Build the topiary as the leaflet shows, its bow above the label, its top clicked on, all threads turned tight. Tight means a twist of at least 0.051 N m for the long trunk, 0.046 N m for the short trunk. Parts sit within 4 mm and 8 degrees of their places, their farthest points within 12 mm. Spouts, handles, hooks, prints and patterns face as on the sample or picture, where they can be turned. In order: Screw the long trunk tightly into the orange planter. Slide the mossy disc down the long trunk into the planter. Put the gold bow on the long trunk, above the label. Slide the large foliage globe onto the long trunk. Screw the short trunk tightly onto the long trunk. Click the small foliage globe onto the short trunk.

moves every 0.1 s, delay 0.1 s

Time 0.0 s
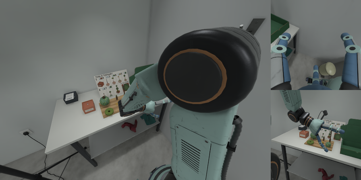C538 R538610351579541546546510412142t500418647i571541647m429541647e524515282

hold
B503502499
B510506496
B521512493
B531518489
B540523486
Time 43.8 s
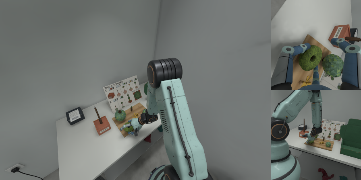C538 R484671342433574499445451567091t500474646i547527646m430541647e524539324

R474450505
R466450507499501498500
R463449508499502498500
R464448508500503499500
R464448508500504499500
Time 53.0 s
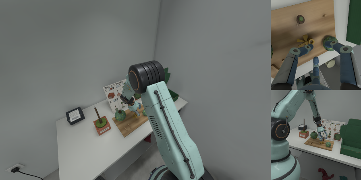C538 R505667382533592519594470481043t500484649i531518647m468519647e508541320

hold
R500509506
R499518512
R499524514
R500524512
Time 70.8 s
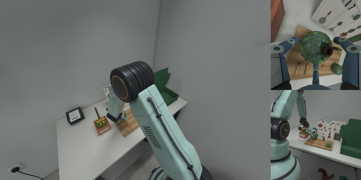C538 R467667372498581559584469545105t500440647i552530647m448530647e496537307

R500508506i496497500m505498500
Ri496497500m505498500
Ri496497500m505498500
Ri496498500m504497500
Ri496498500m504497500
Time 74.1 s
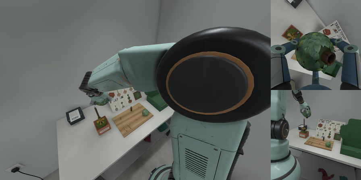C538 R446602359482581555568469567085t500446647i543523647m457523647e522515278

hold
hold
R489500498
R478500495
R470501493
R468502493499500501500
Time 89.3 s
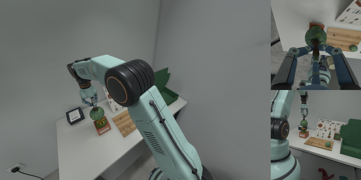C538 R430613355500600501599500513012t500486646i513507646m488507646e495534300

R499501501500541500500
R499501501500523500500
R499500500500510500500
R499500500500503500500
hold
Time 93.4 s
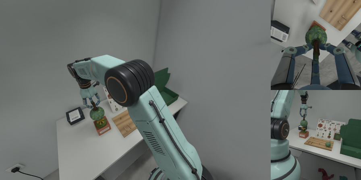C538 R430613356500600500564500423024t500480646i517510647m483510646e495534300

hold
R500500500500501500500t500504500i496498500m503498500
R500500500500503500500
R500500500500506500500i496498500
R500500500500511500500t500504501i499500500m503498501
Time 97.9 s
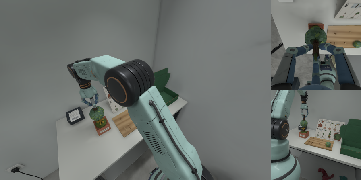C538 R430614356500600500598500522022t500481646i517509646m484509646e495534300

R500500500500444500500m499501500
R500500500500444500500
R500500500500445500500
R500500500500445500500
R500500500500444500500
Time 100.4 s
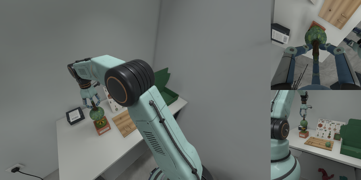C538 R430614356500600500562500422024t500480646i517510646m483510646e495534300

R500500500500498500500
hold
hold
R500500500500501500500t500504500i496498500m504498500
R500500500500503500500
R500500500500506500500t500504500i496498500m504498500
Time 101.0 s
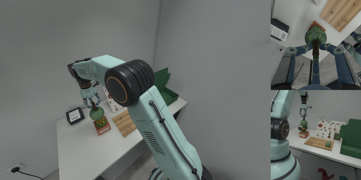C538 R430614356500600500565500424023t500481646i517510646m483510646e495534300

R500500500500511500500t500505500i496497500m504497500
R500500500500530500500i496497500m504497500
R500501500500549500500t500503498i495497497m505497497
R500502500500557500500t500511494i485492491m514491491
R500502500500558500500t500518489i476487483m523486483
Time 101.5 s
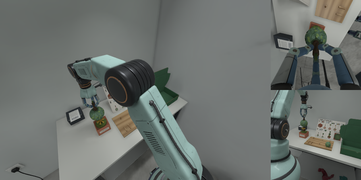C538 R430614356500600501526501403014t500485647i513507647m487508647e495534300

R500502500500559500500t500520488i475486481m524486482
R500503500500560500500t500519489i475487482
R500503500500559500500
R500503500500559500500i476487483
R500504500500559500500
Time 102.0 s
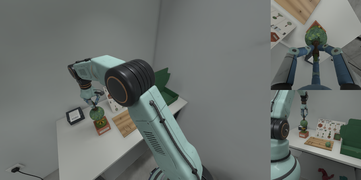C538 R430614356500600501425500434011t500486645i512506645m488507645e495533300

R500505500500559500500
R500505500499559500500
R500505500499559500500
R500505501499559500500
R500505500500559499500
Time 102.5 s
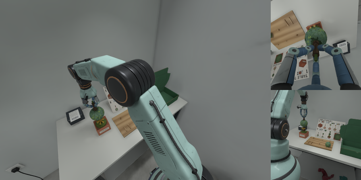C538 R429614356499600501407499538011t500487645i512506645m488507645e495533300

R500505500500559499500
R500505500500559500500
R500505500500560500500
R500505500499559500500
R500505500499559500500
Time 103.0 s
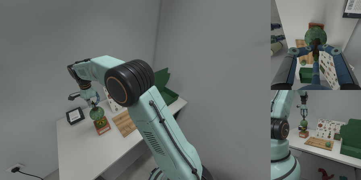C538 R429614356500600501493499600011t500487645i512506645m488507645e495534300

R500505500500559500500
R500505500500559500500
R500505500500559500500
R500505500499559499500
R500505500499559499500
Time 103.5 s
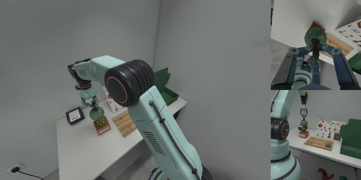C538 R429614356500600501586500550011t500487645i512506645m488507645e495534300

R500505500500558500500i475488483m523486484
R500505500500555500500
R500505500500539500500
R500505500500519499500
hold
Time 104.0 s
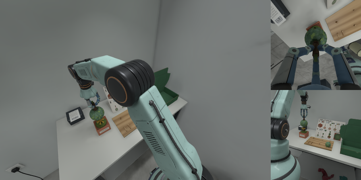C538 R429614356499600501590501456011t500486645i512507645m488507645e495534300

R500505500499501500500
hold
hold
R499500500500500500500
hold
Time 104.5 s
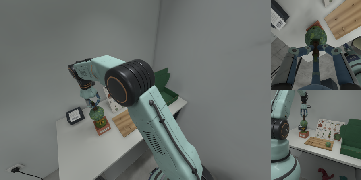C538 R429614356499600501587501451011t500486645i512507645m488507645e495534300

R500501500
hold
R500500500
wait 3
Rt500517490m523487484
R500503500500499500500t500509496i488494494m511493494
R500505500500497499500t500499500i500500501m500500501
R500505500500494499500t500498500i502501500m498501500
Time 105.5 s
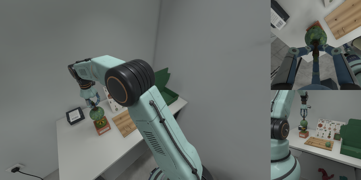C538 R430614356499600501587501451012t500486645i512507646m488507645e495534300

R500505500500489500500t500497500i503502500m497502500
R500504500500472500500
R500501500500454500500
R500500500500446500500i501501500
R500499500500445500500t500498500i502501500m499501500
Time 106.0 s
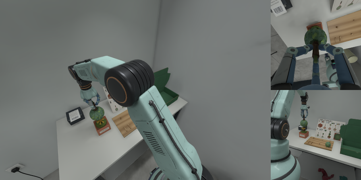C538 R430616356500600501600500502019t500483646i515509646m485509646e495534300

R500499500500445500500t500498501m499501501
R500499500500444500500t500498501i502501501m498501501
R500500500500444500500
R500500500500445500500t500499500
R500499500500445500500
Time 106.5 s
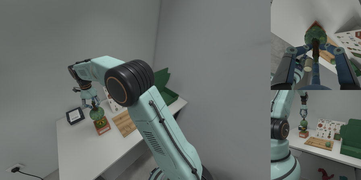C538 R430615356500600501549499587024t500480647i517510647m483510647e495534300

R500499500500444499500
R500500500500444499500
R500500500500445500500
R500499500500444500500
R500499500500444500500
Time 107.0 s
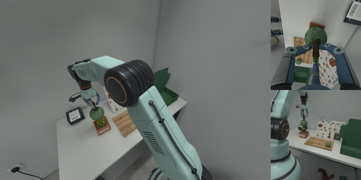C538 R430615356500600501458499591024t500480646i517510647m483510647e495534300

R500500500500445500500
R500500500500445500500
R500499500500444500500
R500499500500444500500
R500500500500445499500
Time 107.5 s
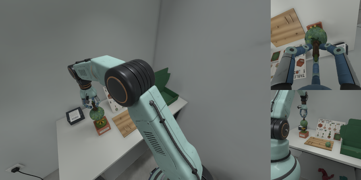C538 R430615356500600501400499509024t500480646i517510647m483510647e495533300

R500500500500445499500
R500500500500444500500
R500499500500444500500
R500499500500444500500
R500500500500444500500
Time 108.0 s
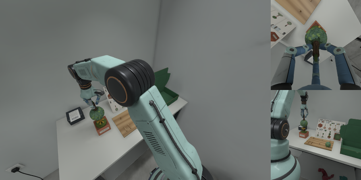C538 R430614356500600501442501419024t500480646i517510647m483510647e495534300

R500500500500445500500
R500499500500445500500
R500499500500445500500
R500500500500448500500
R500500500500468500500
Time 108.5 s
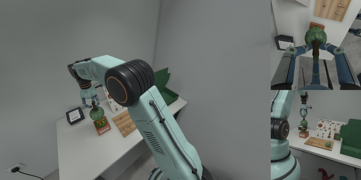C538 R430614356500600501541501409024t500480646i517510647m483510647e495534300

R500500500500489500500
hold
hold
R500500500500501500500t500504500i495497500m504497500
R500500500500502500500
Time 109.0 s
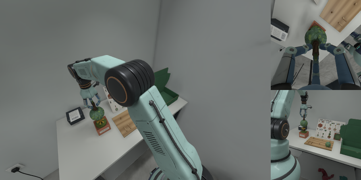C538 R430614356500600501566500424024t500480646i517510647m483510647e495534300

R500500500500505500500t500504500i495497500m505497500
R500500500500512500500t500504501i495497500m505497500
R500500500500530500500t500504500i499499499m501500499
R500500500500549500500t500504498i493496496m506496496
R500502500500557500500t500512493i483491489m516490489
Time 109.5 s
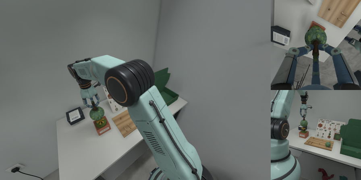C538 R430614356500600501545501411015t500484647i513507648m487508648e495534300

R500502500500558500500t500518489i474486482m525485483
R500502500500552500500t500519488i474485481m526485482
R500502500500545500500
R500503500500542500500m525486483
R500503500500541500500i474486482
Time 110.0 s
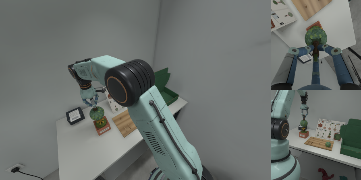C538 R430614356500600501450501413011t500486645i512506646m488507646e495534300

R500504500500541500500t500518490
R500505500500542500500
R500505500500542500500
R500505500499542499500
R500505501499541499500
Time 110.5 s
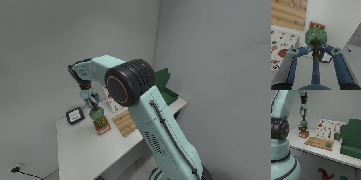C538 R429615356499600502403500474011t500486645i512507646m488507646e495533300

R500505501500542500500
R500505500500541500500
R500505500499541500500
R500505500499542499500
R500504500500542499500
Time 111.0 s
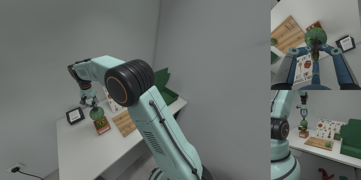C538 R429615356499600501413499550011t500486645i512507646m488507646e495534300

R500504500500542500500
R500505500500541500500
R500505500500541500500
R500504500499541500500
R500504500499542500500
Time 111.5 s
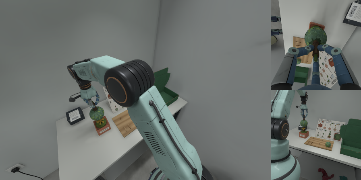C538 R429615356500600502474498596011t500486645i512506646m488507646e495534300

R500504500500542499500
R500504500500542499500i473488482m522484484
R500504500500542500500i472490482m520482484
R500504500500542500500i471492482
R499500501500495500500i469495481m516479485
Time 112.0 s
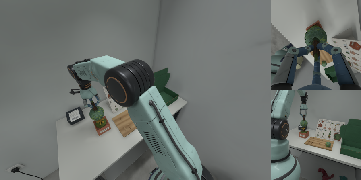C538 R430615356500600501550499587011t500486645i515502646m493510645e495534300

R499500501i466497481m513478486
hold
Rt501519489i468496481m515478484
hold
R500501500t501519489i467496481m515477484
R500502500500504500500
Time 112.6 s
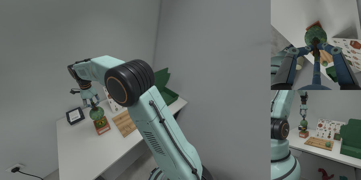C538 R430615356500600501545499589011t500486645i515503646m492510645e495534300

R500504500500509500500t501519489i467497480m514476484
Rt501518489m514475484
R500504500500503499500t501518489i466498480m513474484
Rt501518489i466499480
Rt502518489i465499480
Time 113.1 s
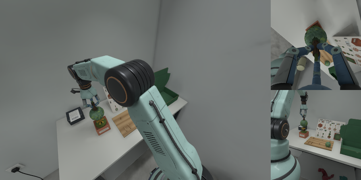C538 R429615356500600502552499585011t500486645i515503646m492510645e495534300

R500500500500500500500t502518490i465500480m512473484
Rt502518490
Rt502518490i465500480m513472484
Rt502519489m515474483
Rt502517491i474492483m521481484
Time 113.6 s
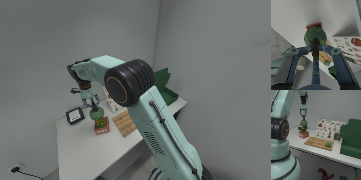C538 R430615356500600502551498586011t500486645i510507645m487506646e495534300

R500502501t501508496i492495495m511492494
R500504501499500500500t500500499i515497507m502503500
R500504500499497500500t500498500i519499508m500504500
R500504500500493500500t500497500i519500507m498505500
R499496500500494500500t500488500i525505504m489510500
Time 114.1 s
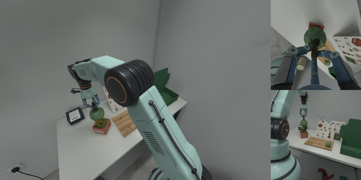C538 R430615356500600501550499586015t500483646i499513642m484503646e495534301

R499484500t500472500i535510501m477518499
R504472501500501500500t500471500i531512501m476518500
R511466503500503499500t500481500i520508500m483512500
R524482509499506499500i508505500m492505500
R538510515498509498500
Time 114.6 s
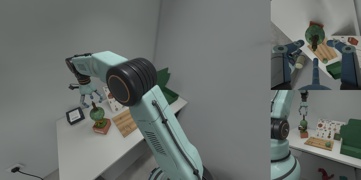C538 R432605356501600501548499588075t500453646i539522646m461522646e497532299

R547527518497510498500
R549532517497511499500
R549531517498512499500
R548531517499512499500
R547531517500512499500
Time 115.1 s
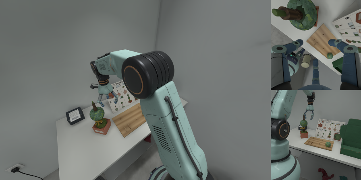C538 R456616365502600496564502577079t500452646i541524646m459523646e507528302

R548531517500512499500
R548531517500513499500
R547531516500513499500
R548531516501513500500
R548531517501513500500
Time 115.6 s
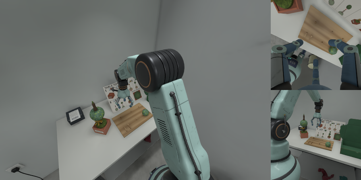C538 R482633373502600494580502560079t500452646i541524646m459523646e514529308

R548531517501513499500
R548531517502513499500
R546530516503513500500
R545529515503513500500
R539525513502511499500
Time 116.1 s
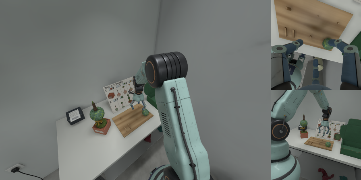C538 R509650382500600497593501538079t500452646i541524646m459523646e522533317

R531521511502508499500
R522515508502506500500
R515509505502505500500
R508505502
hold
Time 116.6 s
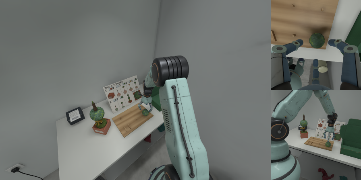C538 R525661388500600500597500523079t500452646i541524646m459523646e528538324

hold
R491492497500498500500t500502500i498499500m502499500
R482484494499495500500t500512500i490494500m510494500
R471475490499491500500
R463467487499487500500t500512500i490494500m510494500
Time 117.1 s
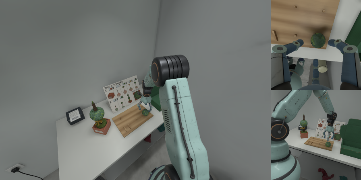C538 R521658386500600500597500526074t500455646i539523646m461522646e527536322

R458462484499485500500t500501500i498498500m502499500
R454460484499485500500t500508498i489493497m511494497
R453459483499485501500t500504500i496498500m504498500
R454460483499485501500t500504501
R454460484500484501500t500503500i495498500m504498500
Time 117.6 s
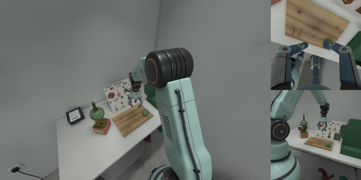C538 R498637378501600499586500551045t500469645i526515645m474515645e520528309

R453459484501484501500t500512496i484491494m516491494
R453459483501485501500t500500501i501500501m500501501
R454461483501485501500t500496502
R452463482501484501500t500493502
R450466482500484501500i505503501
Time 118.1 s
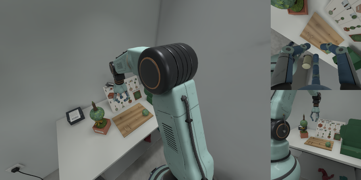C538 R472615370500600501568499574037t500472646i522513646m478513645e515523299

R447471481500484500500
R445477481500484500500m499500500
R446483481499485500500
R451489482499487500500
R461495486499490500500
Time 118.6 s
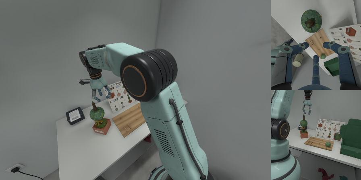C538 R443600360500600501543499590046t500469646i527516647m474516647e504527298

R472498490499493500500
R485499495
R495500498500499500500
hold
hold
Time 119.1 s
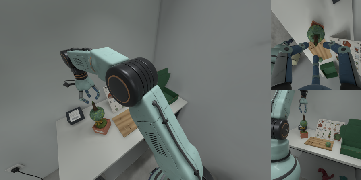C538 R430599355501600501532499595046t500469646i527516647m473515647e496532299

hold
hold
R501500501
hold
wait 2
R500509500t500504500i495497500m505497500
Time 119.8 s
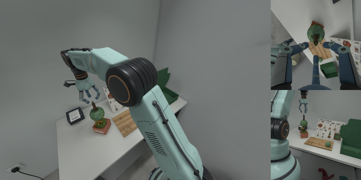C538 R430599355501600501532499595046t500469646i527516647m473515647e497532299

R499519500500500501500
R499526500t500504500
R499529500t500504501i495497500m505497500
R500524500t500504501i495497500m505497500
R500516500t500504500m505497500
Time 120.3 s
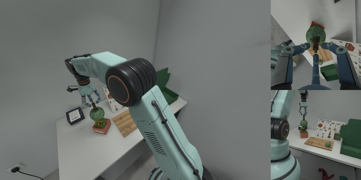C538 R430609355500600501532499595035t500474646i522513647m479513647e496533299

R500508500t500506500i495497500m505497500
Rt500506500i495497500m505497500
Rt500505500i495497500m505497500
Rt500506500i495497500m505497500
Rt500506500i495497500m505497500
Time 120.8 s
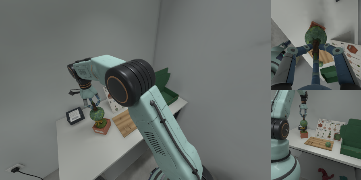C538 R430614355500600501532499595019t500482647i515509647m486508647e496533300

Rt500506500i495497500m501499500
Rt500507496i490494494m511493494
Rt500514491i481489486m520488486
Rt500515491i480488486m521488486
Ri481490488
